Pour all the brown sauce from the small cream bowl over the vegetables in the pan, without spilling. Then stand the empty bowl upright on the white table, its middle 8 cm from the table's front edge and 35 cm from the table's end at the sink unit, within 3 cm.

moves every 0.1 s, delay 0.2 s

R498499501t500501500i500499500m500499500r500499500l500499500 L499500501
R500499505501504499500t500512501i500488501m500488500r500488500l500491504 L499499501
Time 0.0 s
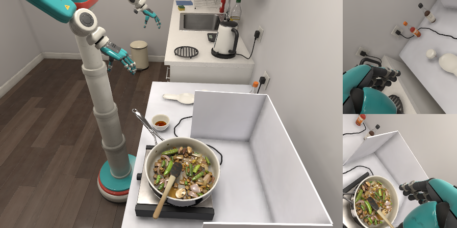C542 R461584396500600500600500495063t510492581i514569582m503570583r492570580l481569568e404513391 L474599535500600500400500505063t510508581i514431582m503430583r492430580l481431568e407547553

R503498511503510498500t500514501i500487501 L499498501
R506497517504515496500i500490500m500489500r500489500l500492503 L498497501
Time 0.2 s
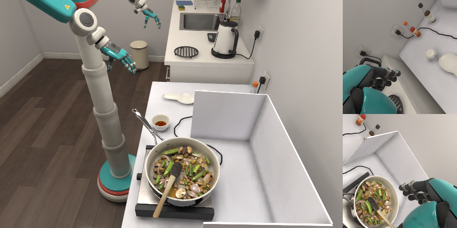C542 R461584396500600500600500495063t510493582i514568582m503569583r492569580l482567568e404513391 L474599535500600500400500505063t510508581i514431582m503430583r492430580l481431568e407547553

R507497519505517496500t500512500i500495500m500498500r500496500 L498495501
R507497520505518496500t500501500i500499500m500497500r500498500l500497501 L498493502
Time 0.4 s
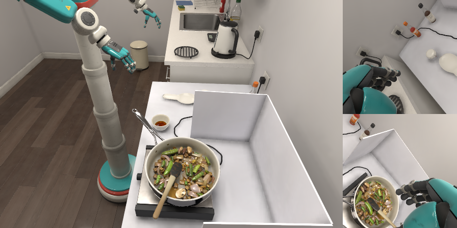C542 R462584398502600503599499486045t510504582i514558583m503559583r492559580l481561571e402515392 L474598535500600500400500505063t510508581i514431582m503430583r492430580l481431568e407547553

R507498520505518496500r500499500 L499492501
R508498520505518496500 L499491501
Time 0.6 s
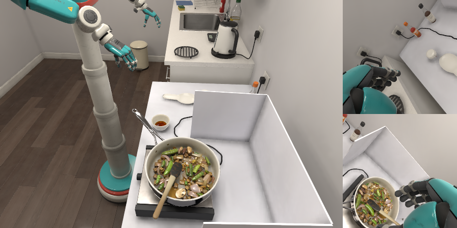C542 R464584402505600506596496474037t510509583i514555583m503557583r492557580l481558572e399521394 L474597535500600500400500505063t510508581i514431582m503430583r492430580l481431568e407547553

R508498520505518496500 L499490501
R508498520505518496500 L499488501
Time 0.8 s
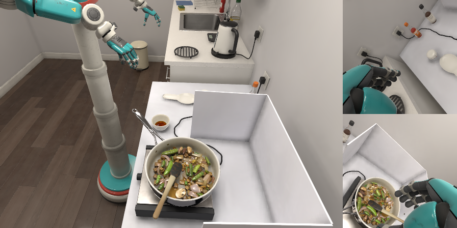C542 R466583406509599509592495461039t510507583i514556583m503556583r492556580l481557572e397528397 L474596535500600500400500505063t510508581i514431582m503430583r492430580l481431568e407547554

R508498520505518496500 L499487500
R507498520505518496500 L499487500
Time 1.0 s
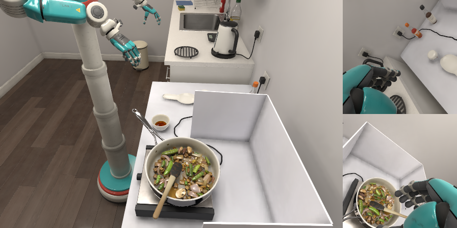C542 R468583410513599511586494449039t510506582i514556583m503555583r492556580l481557572e397534401 L474593535500600500400500505063t510508581i514431582m503430583r492430580l481431568e407546554

R507498519505519496500 L498487501
R507498519505518496500 L498487501
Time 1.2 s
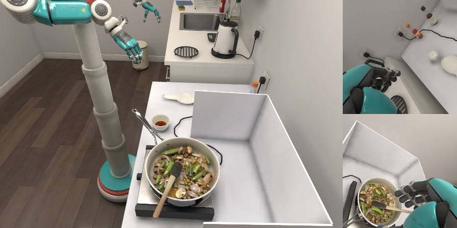C542 R470583415517598512578494438039t510506582i514556583m503555583r492556580l481557572e397540406 L474591535500600500400500505063t510508581i514431582m503430583r492430580l481431568e407545555

R507498519505518496500 L499487500
R507499519505518496500 L499486500
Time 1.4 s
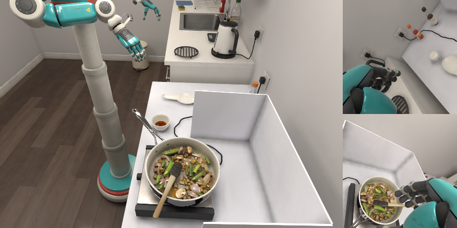C542 R472582419522597513569494427039t510506582i514556583m503555583r492556580l481557572e399546411 L474588535500600500400500505063t510508581i514431582m503430583r492430580l481431568e407544556

R508499519505518496500e513514526 L499486500
R508498519505518496500 L499487500
